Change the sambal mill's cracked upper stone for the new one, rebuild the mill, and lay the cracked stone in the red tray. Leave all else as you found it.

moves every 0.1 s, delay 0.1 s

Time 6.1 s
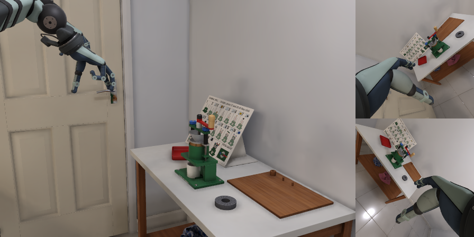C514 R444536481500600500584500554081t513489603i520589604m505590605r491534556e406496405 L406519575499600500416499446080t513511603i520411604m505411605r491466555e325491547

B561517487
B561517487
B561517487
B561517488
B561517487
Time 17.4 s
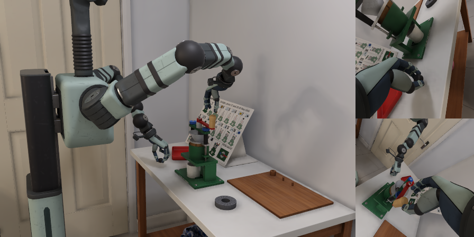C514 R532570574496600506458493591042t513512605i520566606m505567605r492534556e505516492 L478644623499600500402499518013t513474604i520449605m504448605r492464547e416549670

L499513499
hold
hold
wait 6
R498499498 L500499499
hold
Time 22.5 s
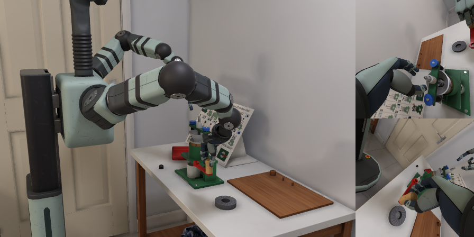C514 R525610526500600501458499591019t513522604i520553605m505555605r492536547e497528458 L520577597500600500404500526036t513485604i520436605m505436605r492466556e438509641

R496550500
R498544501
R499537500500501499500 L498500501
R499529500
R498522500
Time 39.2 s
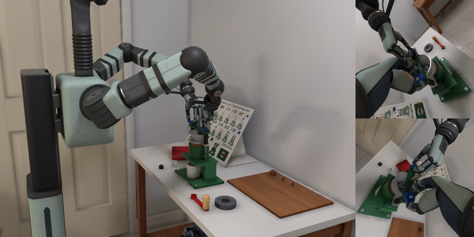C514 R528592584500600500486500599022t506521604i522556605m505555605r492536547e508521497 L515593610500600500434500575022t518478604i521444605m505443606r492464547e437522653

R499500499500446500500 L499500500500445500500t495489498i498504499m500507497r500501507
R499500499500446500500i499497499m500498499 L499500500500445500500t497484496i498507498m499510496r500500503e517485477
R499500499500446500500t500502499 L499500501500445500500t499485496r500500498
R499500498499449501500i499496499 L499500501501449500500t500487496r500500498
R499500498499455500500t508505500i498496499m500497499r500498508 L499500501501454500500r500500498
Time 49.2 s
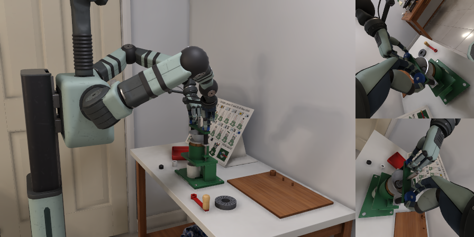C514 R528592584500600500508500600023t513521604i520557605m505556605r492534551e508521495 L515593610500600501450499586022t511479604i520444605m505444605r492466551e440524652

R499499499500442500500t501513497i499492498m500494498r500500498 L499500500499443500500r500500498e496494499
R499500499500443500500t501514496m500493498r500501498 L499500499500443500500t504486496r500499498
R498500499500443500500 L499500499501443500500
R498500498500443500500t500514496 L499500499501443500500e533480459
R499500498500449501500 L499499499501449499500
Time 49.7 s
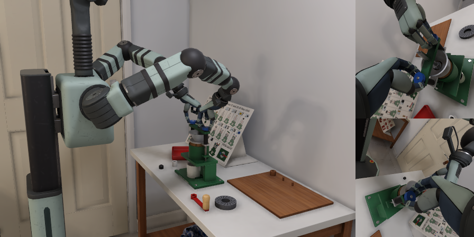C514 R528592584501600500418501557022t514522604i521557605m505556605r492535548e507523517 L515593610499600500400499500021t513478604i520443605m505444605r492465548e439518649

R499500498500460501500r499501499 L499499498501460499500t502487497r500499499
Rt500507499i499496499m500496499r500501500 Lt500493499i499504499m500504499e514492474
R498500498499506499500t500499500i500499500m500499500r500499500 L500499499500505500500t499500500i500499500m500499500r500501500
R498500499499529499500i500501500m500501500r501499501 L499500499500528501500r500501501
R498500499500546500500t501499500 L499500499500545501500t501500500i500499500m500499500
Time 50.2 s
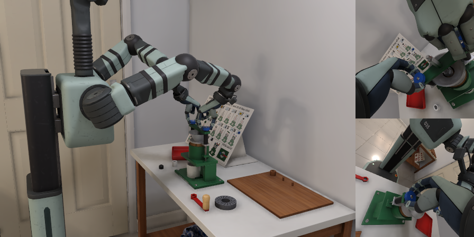C514 R528592584500600500400500509023t513521604i521557605m505557606r492535547e503527532 L515593610500600500412500452023t513479605i520443605m505444605r492465547e448513635

R499499499500555500500i500501500m500501500 L499500499500554500500t500501500i500499500m500499500
R498499498500558500500t501500500i500502500m500502500e513497441 L499500499500557500500i500499500m500499500
R498498498500558500500t501496500i500505500m500505500 L498499499500558500500t500505500i500495500m500495500
R499498498500557500500t500493500i500507500m500508500r499499503 L499499499500558499500t499508500i500493500m500492500r500501503
R500498500500557500500t500493500i499506500r499499505 L500499499500558499500t499506500m500494500r500501505
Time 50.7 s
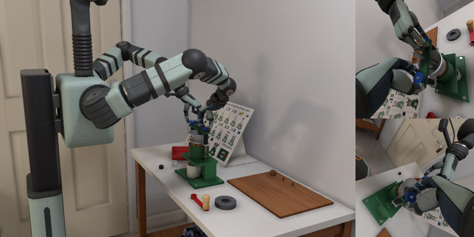C514 R528592584500600499449501586029t513518604i521560605m505560606r492535548e509523504 L515593610499600500409499542028t513481605i520440606m505441605r492465548e435521653

R500499500500557500500t499497500e498497481 L499500500500557500500r500501505
R500499500500557499500t499507500i499494500m501494500r500500505 L499500500500557500500t500493500i500506500m500505500r500500505
R499499500500557499500t499507500i500494500m501494500 L499500500500557500500t500493500m500508500
R499499500500557499500t500506500i500495500m500494500e491483534 L499499499500558500500m500505500
R499500500500557499500t500505500i500494500m500494500 L498499499500557500500t500495500i500506500m500505500
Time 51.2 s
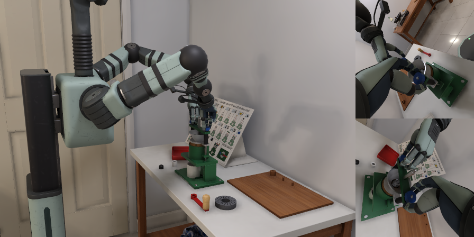C514 R528592583500600499548501587031t512518605i520561606m506561606r492534555e507518498 L515593610500600500491500600030t513482605i520439606m505439605r492466555e448522644

R500499500500551499500 L498499499501551501500t500498500i500503500m500502500
R499499501500540499500t500501500i500499500m500498499 L497499499501540501500t500496499i500502499m500502499r500500499
Rt502506498i500498499m500498498r500500499 Lt501491497i499505498m500504498r500500498
R498499501500495500500t503513496i499496498m500496497r500500497 L498499500500493500500t501486496i499507498m500506498r500500497
R499499500500472500500t503515496i499494498m500494498 L498499500500470500500
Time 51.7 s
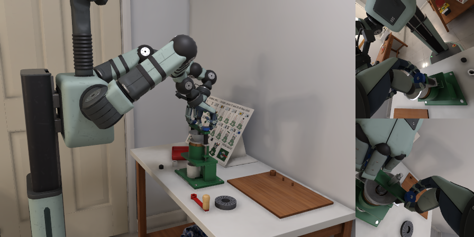C514 R528592583500600500595500530025t511520605i520557606m505557605r492534556e501512518 L515593610500600500563500578023t513479604i520443605m505443605r492466555e462524623

R499499500500455500500e518514451 L498499499500454500500t501486496i499507498m500506498r500500498
R498498500500446500500t502514497i499493499r500500498 L498499499500446500500r500500498
R498498501501443500500m500494498r500500498 L498499500499444500500r500500498e462507551
R498498501501442500500r500500498 L498499500499443499500t503486497i499506499r500500498
R498498500500442500500 L498499500500443499500
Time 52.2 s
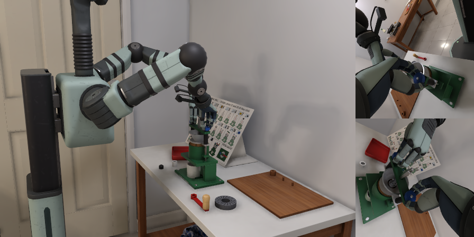C514 R528592583500600499547500588022t513522604i519557605m505556605r492534552e507519497 L515593610499600500489500599022t511479604i520444605m505444604r492466551e447522644

R498498500500442500500t502514496r500500498 L498499500500443500500r500500498
R498499500501442500500 L498499500500443500500e484500511
R498499499501442500500 L499499499500443500500
R497499499500443500500t501514496i500493498r500501498 L499499499500443499500t504487496i499507498r500499499
R497499499500443500500 L499499499500443499500
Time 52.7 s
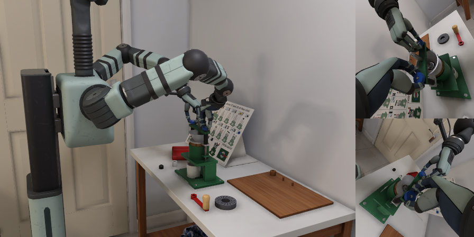C514 R528592584501600500448500585022t514522604i519557606m505556605r492534549e509522505 L515593610499600500409499541022t511478604i520443605m505443605r492466549e435523654

R497499498500443501500 L499499499501442500500e533480458
R498499497500448501500 L499499498501448500500
R498499497499460500500t500514496m499495499r500501499 L500499498501460499500i499508498r500499499
Rt500507498i499496499m500497499r500501500 Lt501493498i499504499m500503499e514492475
R498499498500506500500t501500500i500499500m500499500r500500501 L499499499501505500500t500499500i500499500m500499500r500501500
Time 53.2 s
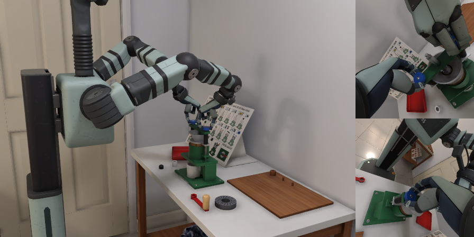C514 R528592584500600500400500508022t513522604i520557605m505556605r492535547e503527532 L515593610500600500412500452022t513478604i520443605m505444605r492465548e448514636

R498499498500529500500t501499500i500501500m501500500r500499501 L499499499501528501500t501500500r500501501
R498499498500546500500m500501500r500499500 L499499499500545501500i500499500m500499500
R498499499499555500500t501500500i500501500 L499500499500554500500t500501500i500499500m500499500
R499499499500558500500t501500500i500502500m500501499e515500440 L499500499500557500500i500499500m500499500
R499498498500559500500t501496500i500505500m500505500 L499499499500558500500t499505500i500495500m500495500
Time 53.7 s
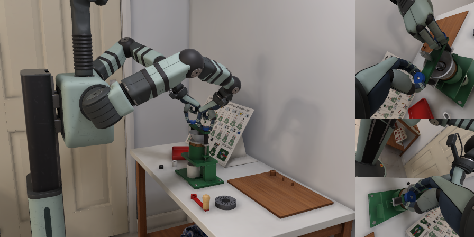C514 R528592584500600499418501557026t513519604i520558605m505557605r492535548e507523517 L515593610499600500400499501026t513479604i520441605m505441605r492465548e439517648

R499498497500557500500t501493500i500507500m500508500r500499504 L500499499500557500500t499508500i500494500m500493500r500501503e500517510
R499498499500557500500t500493500r500499505 L499500500500557500500r500501505
R500499500500557499500t499497500r500499505 L499500500500558500500t500504500r500501505
R500499500500557499500t499507500i500494500m500495500r500500505 L499500500500558500500t500494500i500505500m500505500r500500505
R500499500500557500500t499507500i500494500m500495500e495487516 L499500499500557500500t500494500m500509500
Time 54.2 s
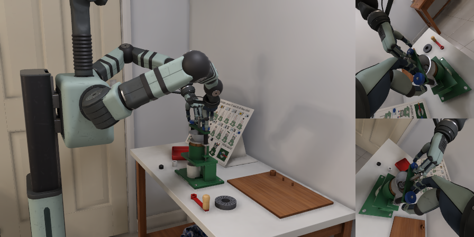C514 R527592583500600499509501600040t513512605i520565606m505565605r492533552e509523495 L515592610500600500451499587040t512487604i520435605m505434605r492467553e440523651

R499499500500557500500t500506500i500494500m500495500 L499499499500557500500i500505500m500507500
R499500500500557499500t500505500i500495500m500495500 L498499499500557500500t500496500i500505500m500504500
R499499501500551499500t500504500m500495500 L497499499500551501500t500496500i500505500m500503500
R499499501500541499500t500501500i499498500m499500500 L497498499500540501500
R499499500500527499500t502506498i499497499m500499499r500500499 L498499500501526500500t501500500i499501500m500501500
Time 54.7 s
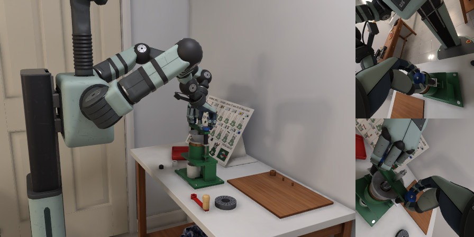C514 R528592583500600500589500546025t512520605i520557606m505557605r492534556e504514512 L515593610500600500548500588025t512480604i520442606m505443605r492466556e459522628

Rt503513496i499495498m500497498r500500497 L498499500501512500500t501494499i499503499m500502499r500500499
Rt502510497 Lt501489497i499506498m500505498r500500497
Rt501510498i499495499m500495499 Lt501486496i499508497m500507497
Rt501511498i499494499r500500498 Li499508498
R499499500500494500500t501514497i499493499m500494499r500500498 L498499500500493500500t501486496i499509498m500507497r500500498
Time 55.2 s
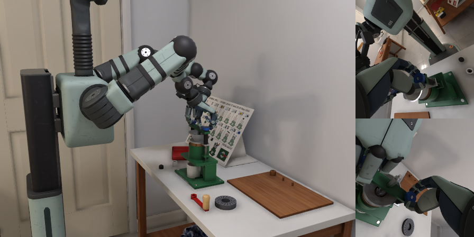C514 R528592584500600500597499524023t513521604i520556605m505557604r492534553e501513520 L515593610500600500567500574022t513479604i520443605m505444605r492466553e463524622

R499499500500483500500t501515496i499493498r500500498 L498499500500482500500m500507498r500500498
R499499499500469500500r500500498 L498499500500468500500i499508498r500500498
R499499499500455500500t501513496i499494498m500495498r500500498 L499499499499454500500r500500498
R499499499500446501500t501514496i499493498r500500498 L499500499499446499500
R499499500500442501500r500501498 L498499500500443499500r500500498e462507551
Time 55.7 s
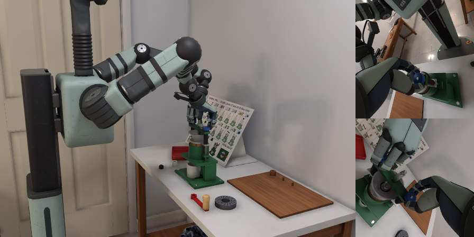C514 R528592584500600499579500561022t513522604i520556605m505556605r492534550e505515507 L515593610499600500530500595021t511479604i520444605m505444605r492466551e456522633

R499499500501441500500 L498499500500443500500
R499499500502442500500 L499500500500443500500
R499499500501442500500 L499499500500443500500t504486496r500499499
R499499499501442500500t499514496r500501499 L499499500500443499500
R499499499500442500500 L499499500500442499500
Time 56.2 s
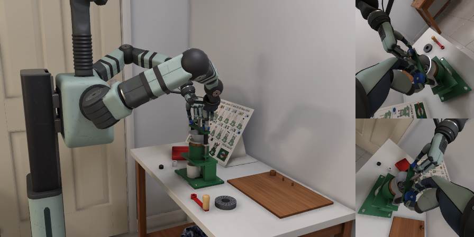C514 R528592584500600499487501599022t514522604i520556605m505556605r492535548e509522497 L515592610499600501433499575021t511478604i520444605m505444605r492466549e437524654

R499499499500443500500 L498499499500443499500t504486497r500499499e509488487
R499499499500443501500 L499499499500443500500
R499499499500443501500 L499500499500443500500
R498499499500449500500 L499499498500449499500
R498499499500460500500 L499499498501460499500
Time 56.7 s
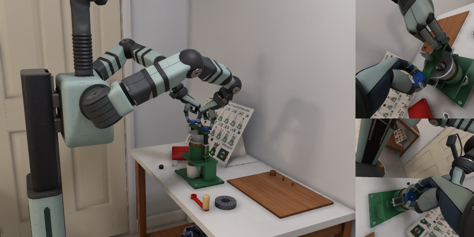C514 R528591584500600500408500539022t513522604i520556605m505557605r492536547e506524523 L515592610499600499402499480021t513478604i520443605m505444605r492465547e442516644

Rt500507499i500496499m500497499 Lt501493499i499504499m500504499
R498499499500506500500t501500500i500501500m500499500 L499499499501505501500t501500500i500499500m500501500
R498499499500529499500t500499500m500501500 L499500499500528501500t501500500m500499500
R498500499500546499500 L499500499500545501500t500500499i500499500
R498499500500554500500t501500500i500501500m500501500 L499500499500554500500t500501500m500499500
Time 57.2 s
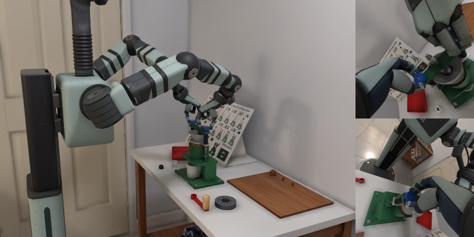C514 R528591584500600500403500522025t513520604i520557605m506558605r492536547e505525528 L515592610499600500407500464024t513480605i520442605m505443606r492464547e446514639

R499499499500557500500t501500500i500501500m500501500e514501442 L499500499500557500500i500499500m500499500
R499498499500557500500t501496500i500505500m500505500 L499500499500558500500t500505500i500495500m500494500
R498498498500557500500t501493500i500508500m500507500r500499504 L499499499500558500500t500507500i500492499m500491499r500501504
R499498499500557500500t500494500 L499499499500558499500i500494500m500493500r500502505
R500499500500557500500t500497500r500500505 L499499500500558499500m500497500r500502505
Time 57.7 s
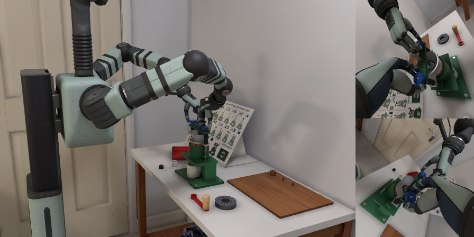C514 R527591584500600499468501595034t513516604i520562605m506563605r492535548e510523499 L515592610499600500420499560034t513484604i520437605m505437605r492465548e436522654

R500500500500557500500t500507500i500495500m500495500r500499506e497494498 L499500500500557500500t500494500i500505500m500506500r500500505
R500500500500558499500t500507500i500493500m500493500 L499500499500557501500t500494500i500510500m500510500
R500500500500557499500m500495500 L499499499500557501500i500505500m500505500r500500502
R499499500500557499500t500504500i499494500m500495500 L498499499500557500500t500496500i500505500m500505500
R499499500500551499500t500504500m500496500 L497499499500551500500t500497500i500501500
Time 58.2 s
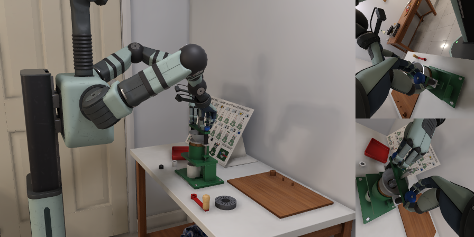C514 R528592583500600499565501576028t513519604i520559605m506559605r492534556e507518501 L515593610500600500511500599027t513481604i520441605m505441605r492466555e452522638

R499499501500540499500t500503499i499498499m500498499r500500499 L497499499500540500500t500499500m500503500
Rt500507498i499496498m499497498r500500498e489494526 L498499499t500496499i499502499m500502499
R499499499500495500500t501512497i499495498m499495498r500500497 L498499499501494500500t500490498i499505499m500504498r500500498
R499499499500472500500 L498499499500471500500
R499499499500455500500t501510498r500500498 L498499499500454500500t501490498i500505499m500505498r500500497
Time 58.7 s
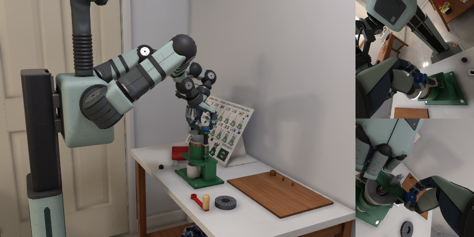C514 R528592584500600500594500535023t513521604i520556605m505557605r492534554e501512517 L515593610500600500558500581023t513479604i520443605m505443605r492466555e461523625

R499498499500445500500t500511497i500495499r500500498 L499499499500446500500t502489498i500505499
R499498499501442500500t499512497i500494499m500494498r500500498 L499499499500443500500t503488497i499506499m500506498r500500498e463507550
R499498500501441500500t499512497r500500498 L498499500499442500500t503486496m500507498r500500498
R499498500501442500500t499513497i499493499m500493498r500500498 L498499500499443500500t503485496m500506498r500500498
R499498500501442500500r500500498 L498499499500443500500t503486496i499507498r500500498
